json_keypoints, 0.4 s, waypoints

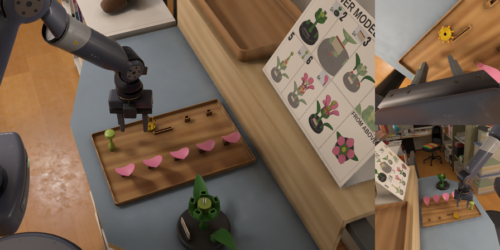R 459 173 68, 0 0 -100, 99 -17 0, 52. Base. Camera 459 -800 1098, 10 68 -73, 99 -15 0
{"arm": {"points": [458.6, 173.3, 187.7, 423.4, 179.4, 67.6, 494.4, 167.3, 67.8]}, "base": [0.0, 0.0, 0.000]}

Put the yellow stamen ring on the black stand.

{"arm": {"points": [468.2, 183.5, 192.5, 433.6, 186.1, 72.1, 505.5, 180.8, 72.9]}, "base": [0.1, 0.0, 0.000]}
